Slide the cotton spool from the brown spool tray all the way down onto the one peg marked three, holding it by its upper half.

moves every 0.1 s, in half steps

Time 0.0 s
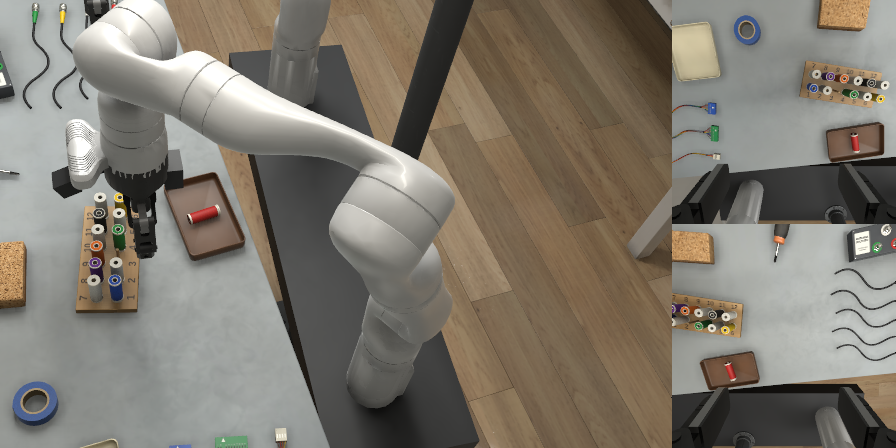C554 R441730493500600500476500597085e492652553 L468732404500600500476500597085e535657362

L500500500500500500494
L503510514500498496500
L504524537501496490483
L506540561502494482500
L508552577502490478479
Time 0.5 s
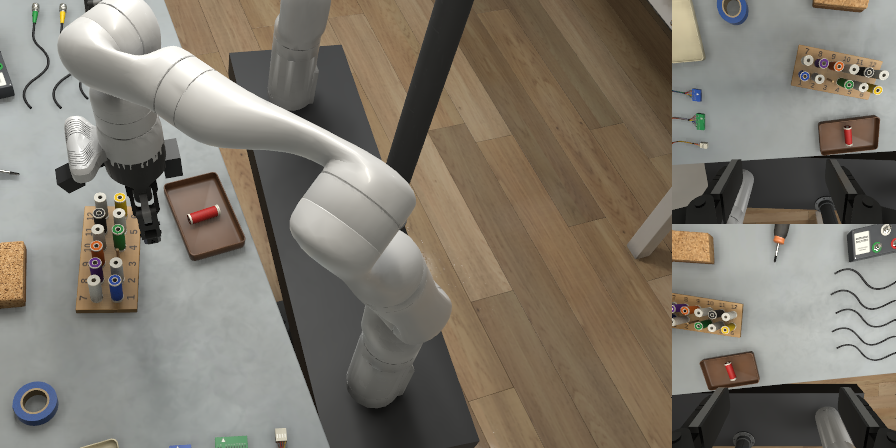C554 R441730493500600500475500597085e492652553 L470739414510599501472501596066e526659364

L508560583502488476500
L510562585505490474487
L510564583505490474500
L512564584504490476488
L512566580504490476500
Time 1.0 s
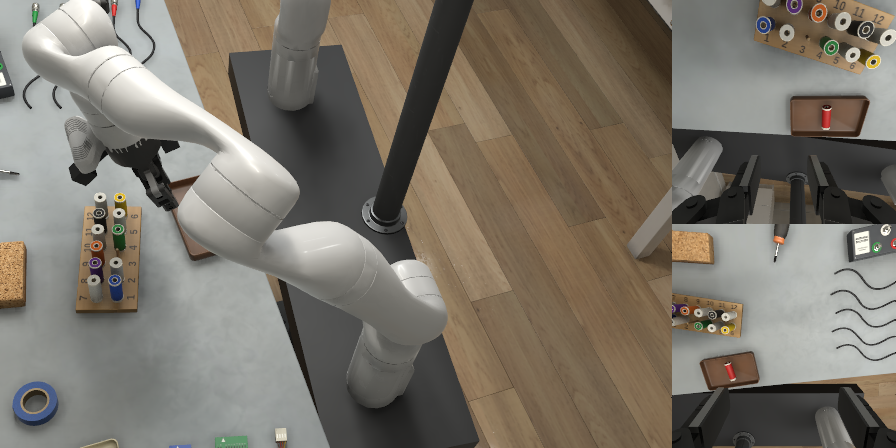C554 R441730493500600500476500597085e492652553 L473757438534594506463507593039e499671373

L513570576505490474500
L513574574504488476500
L513578570504488476500
L516582560504490476500
L517588552504490476500
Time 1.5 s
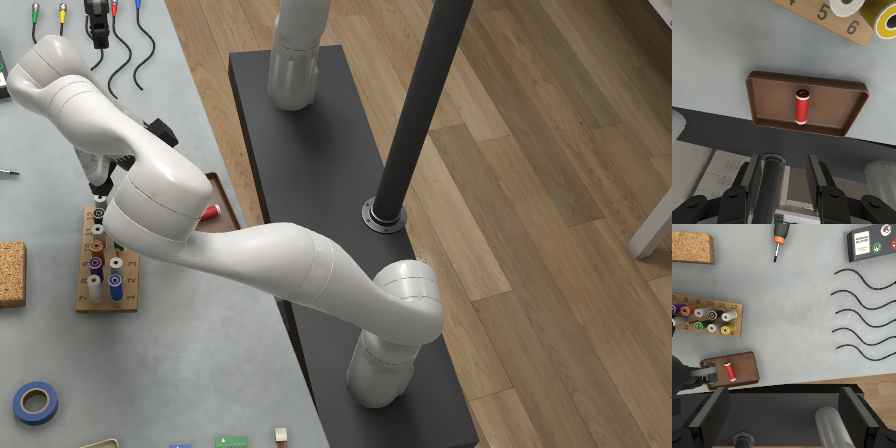C554 R441730493500600500476500597085e492652553 L477779457555583513456515589039e478690383

L514578538504490480500
L510562519503492486500
L507538509
hold
hold
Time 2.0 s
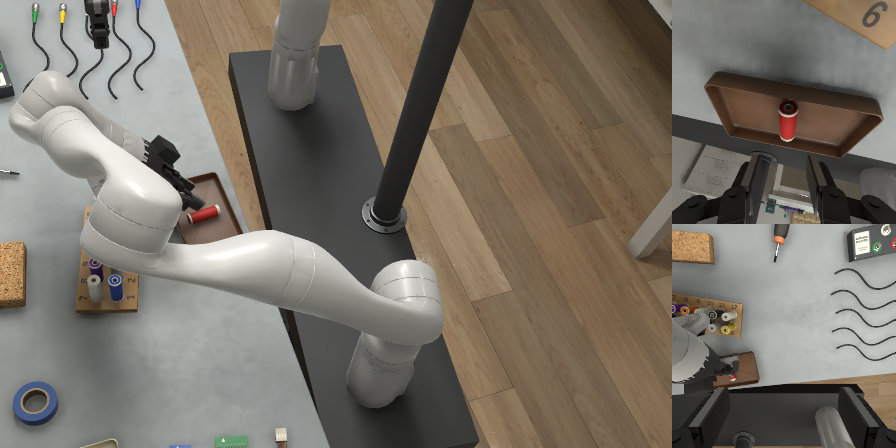C554 R441730493500600500476500597085e492652553 L479791461561577517454518587039e470702385

L498498498
L500500498500500500500
hold
L500504500
L504520502
L510536503
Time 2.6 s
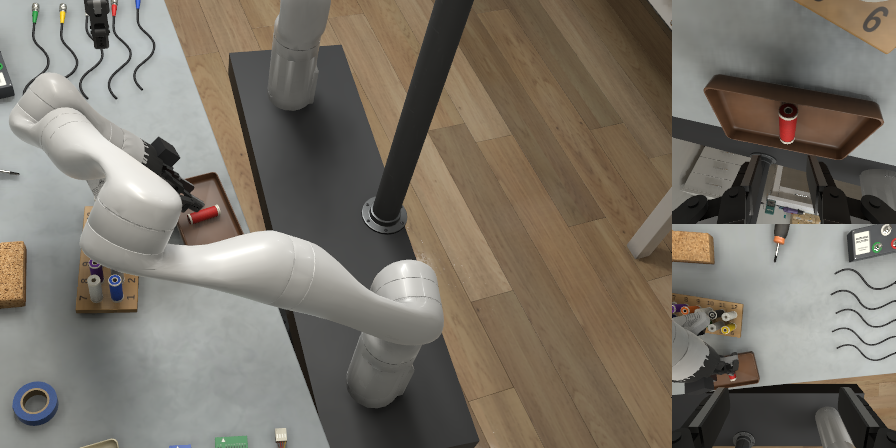C554 R441730493500600500476500597085e492652553 L479792461561578517454517587039e470702385

L514544503
L510542501500500500461
L508532501
L504520502
L504508500
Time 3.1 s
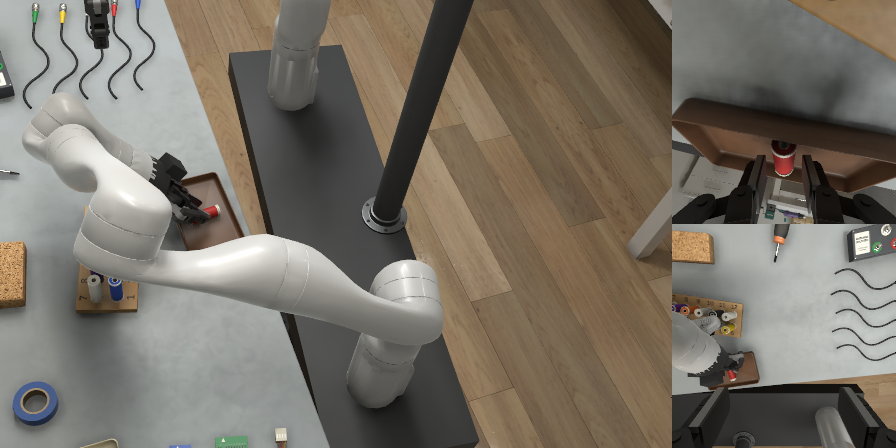C554 R441730493500600500476500597085e492652553 L482802462561577517454518587024e467707386

hold
hold
L498500500
hold
hold
L500498500
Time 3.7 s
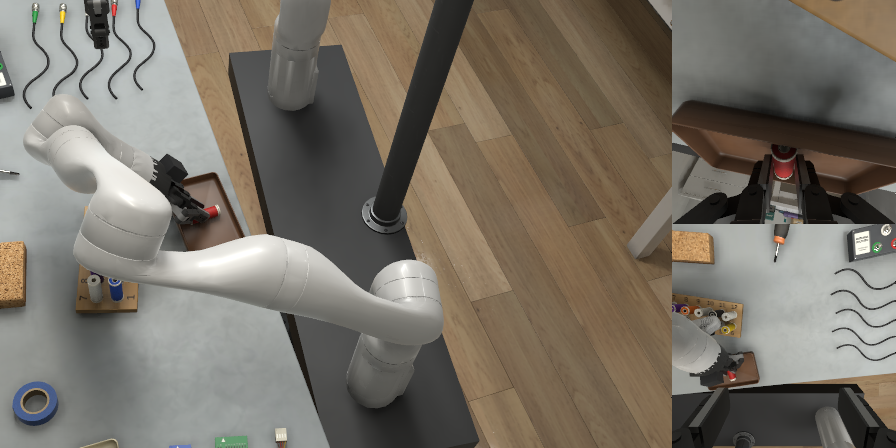C554 R441730493500600500476500597085e492652553 L482802462561577517454518587019e467707386

L500486500500500504500
L498472500499502508500
L494466495496506520500
L493466491493508529500
L493466491493510533500e549424509
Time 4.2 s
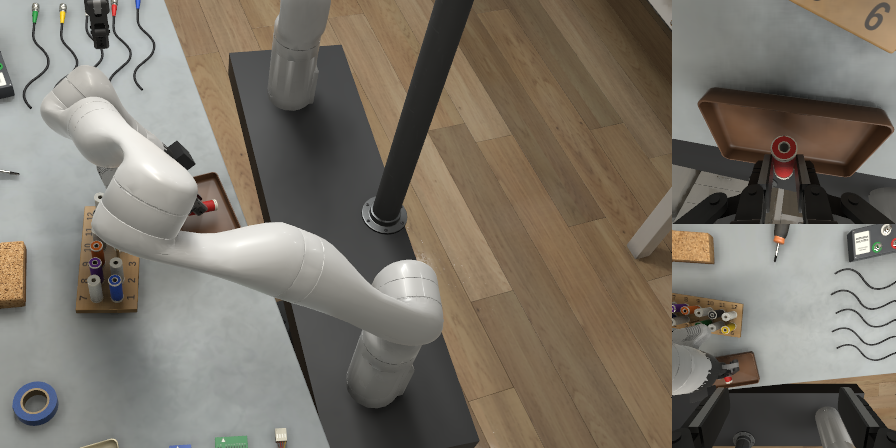C554 R441730493500600500476500597085e492652553 L481794461547587512455513589019e474695387

L489470489492510535500e551428509
L485470486492510535500
L485468486492510535500
L484472482492510535500
L484474480492510535500
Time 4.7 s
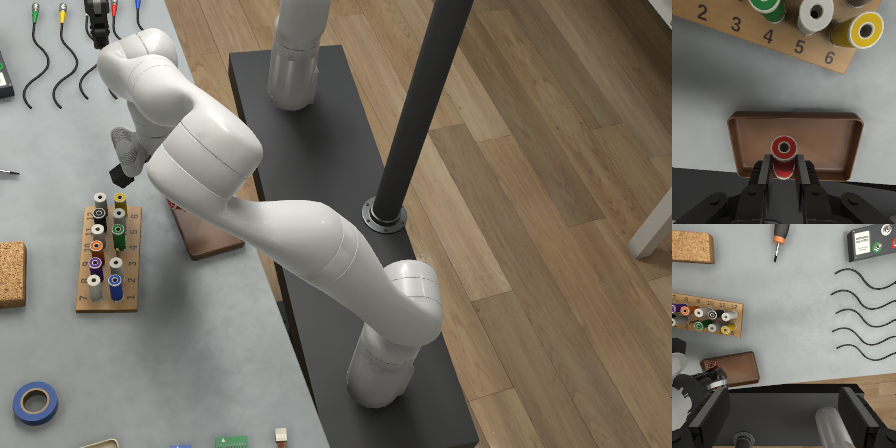C554 R441730493500600500476500597085e492652553 L477787456516599502461505592019e490676389

L480474480493510533500
L478476480493510533500
L478478478492510535500
L478480476492510535500
L478482476492510535500
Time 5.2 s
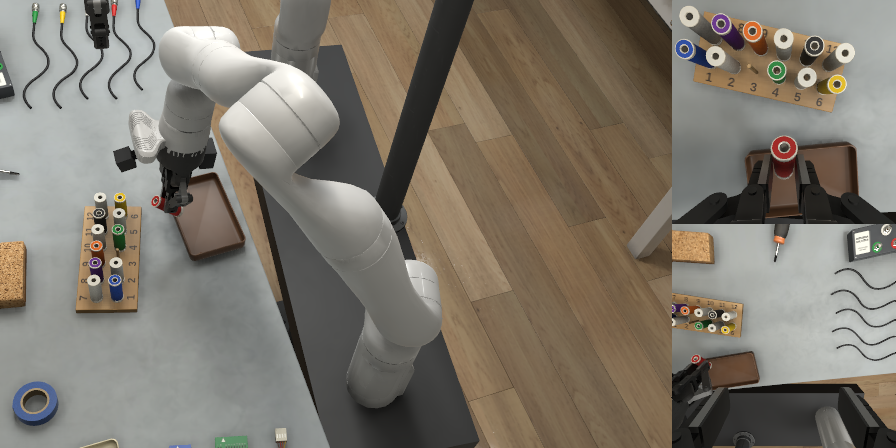C554 R441730493500600500476500597085e492652553 L471781450483598494470500595019e508662392

L477484474492510535500
L477484474492510535500
L477486474492510535500
L478490476495508534500
L478492478495508530500
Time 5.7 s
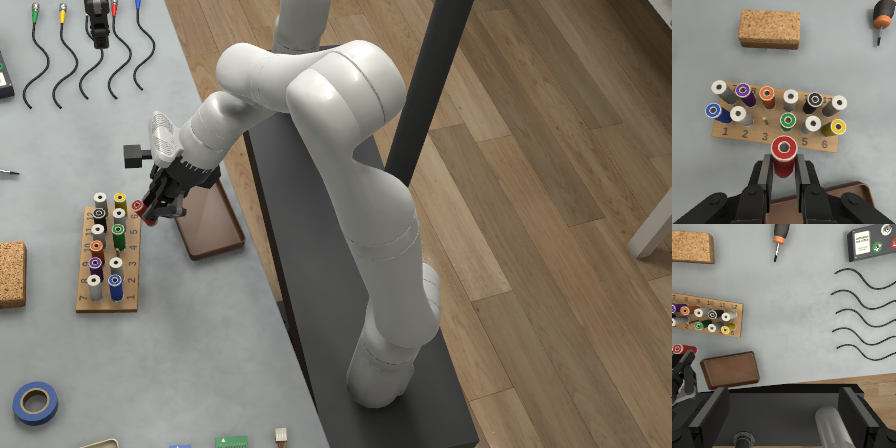C554 R441730493500600500476500597085e492652553 L464777443452587491479498598019e524655396

L480494478493508527500
L484496480493506525500
L484498482496506524500
L483500484496506522500
L485504484496506522500
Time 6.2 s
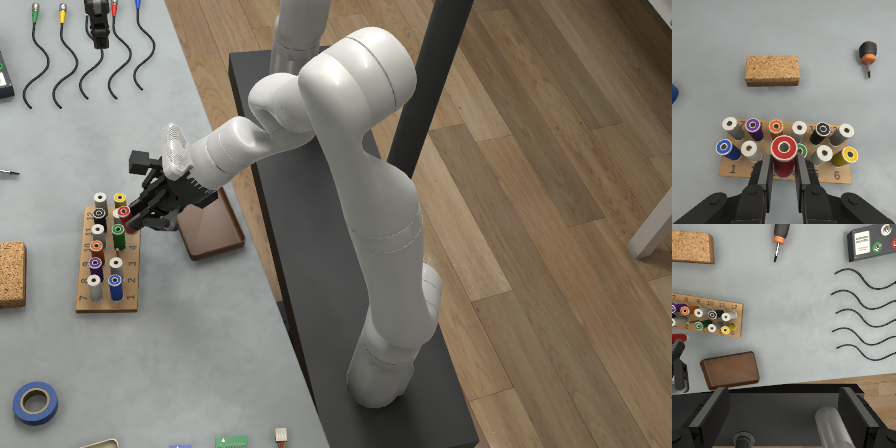C554 R441730493500600500476500597085e492652553 L459777438433574491485499599019e527654400

L485506484496506522500
L485508484496506522500
L485516488496506518500
L487520491497504512500
L494520495
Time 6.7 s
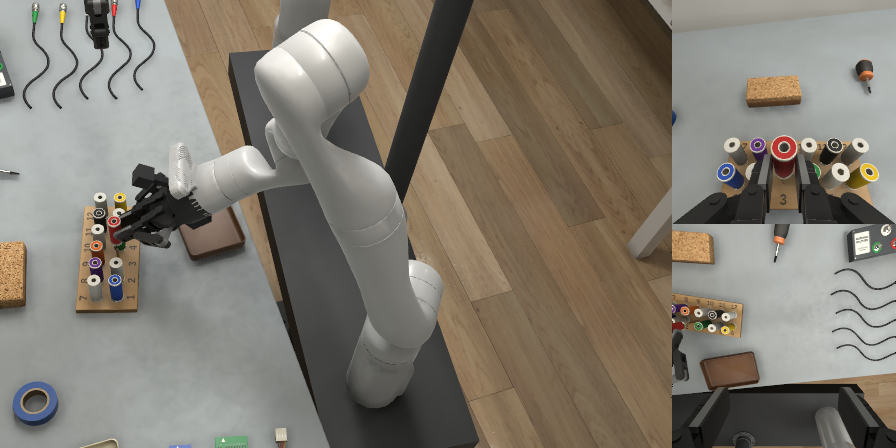C554 R441730493500600500476500597085e492652553 L456780435422563493491500600019e516659407

L500516500500500504500
L500510500
hold
hold
hold
L500508500500500498500
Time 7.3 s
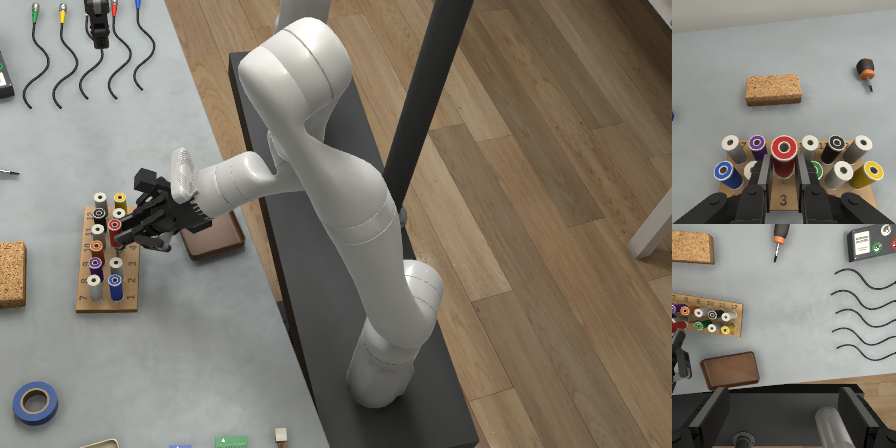C554 R441730493500600500476500597085e492652553 L456782435421561493491500600019e512661409

L498516498500500496500
L498518498
L500516500
L502516500
L500520500
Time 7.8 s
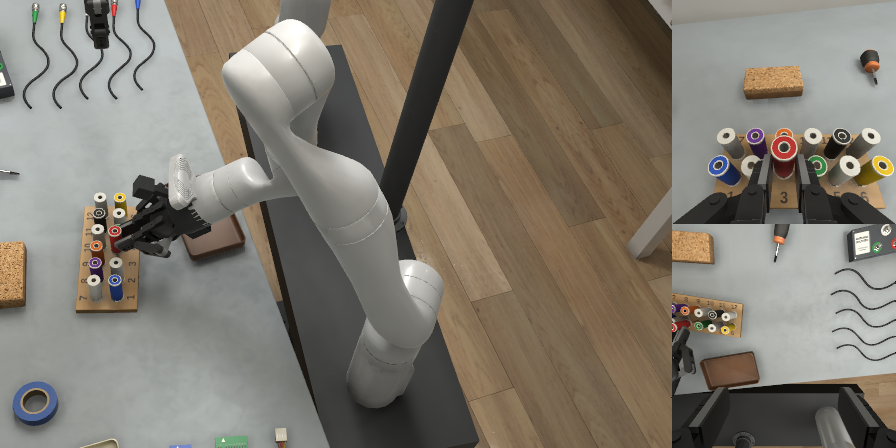C554 R441730493500600500476500597085e492652553 L456787435423563493490500600019e507664411

L500526502
L500534502
L500534500
L500530500
L502522500
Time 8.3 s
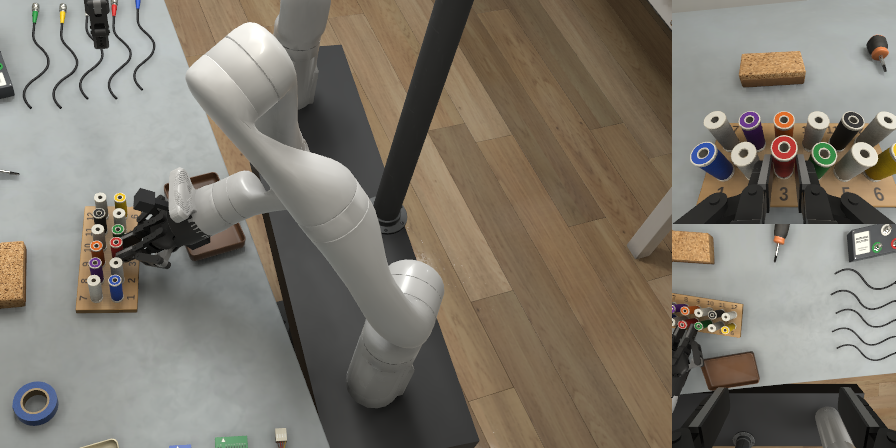C554 R441730493500600500476500597085e492652553 L456795435423563493491500600019e497673417

L502514500
L500508500
hold
hold
L500500498500500500510
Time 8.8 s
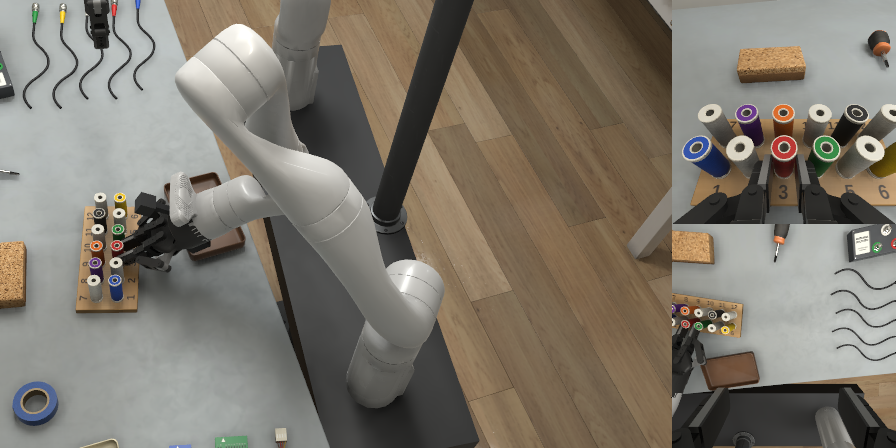C554 R441730493500600500476500597085e492652553 L456797435422563493491500600019e494675419

L500500498500500500503
L500500500
hold
hold
hold
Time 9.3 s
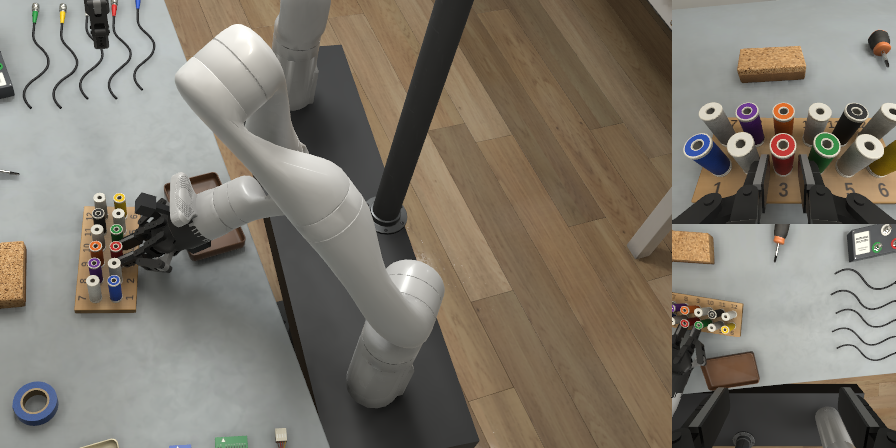C554 R441730493500600500476500597085e492652553 L456797435422563493491500600022e494675419

L500500500
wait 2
L508500501
L518496502
L528482503
L534464503500500500540e535468489
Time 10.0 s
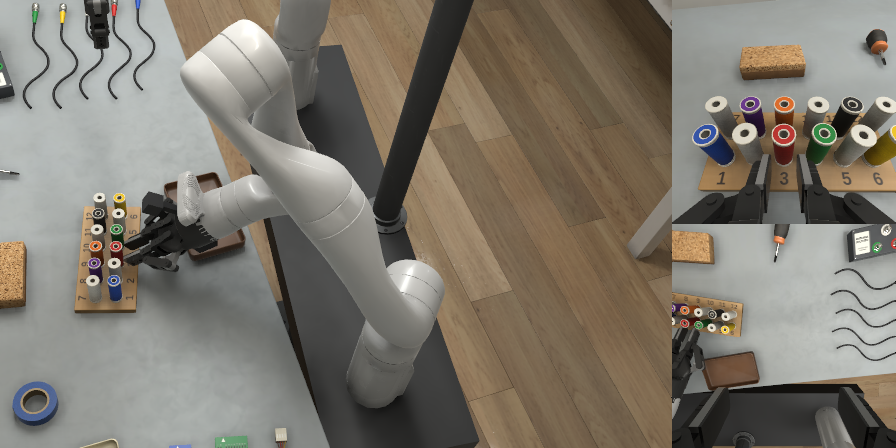C554 R441730493500600500476500597085e492652553 L459795435422563493491500600022e497673420

L536440506500500500540e564444464
L530422503500498500540e598424443
L522420504500500498540
L512430501500500498540
L506458501500500500540
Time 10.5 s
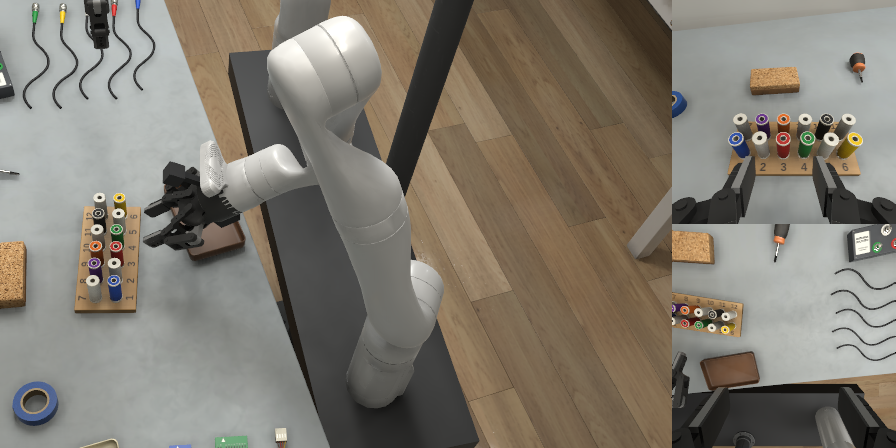C554 R441730493500600500476500597085e492652553 L467776436422563493491500600056e522656406

L500486502500500500530
hold
hold
hold
hold
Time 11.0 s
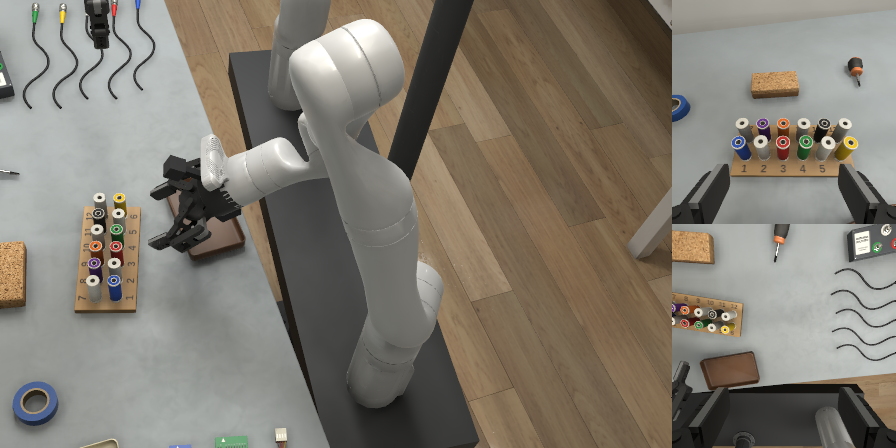C554 R441730493500600500475500597085e492652553 L467774436422563493491500600085e524655405

hold
hold
hold
hold
hold
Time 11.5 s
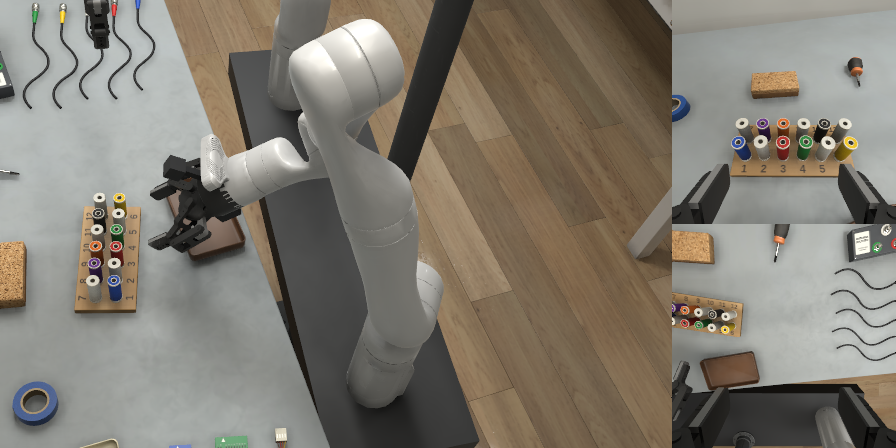C554 R441730493500600500476500597085e492652553 L467774436422563493491500600085e524655405

done
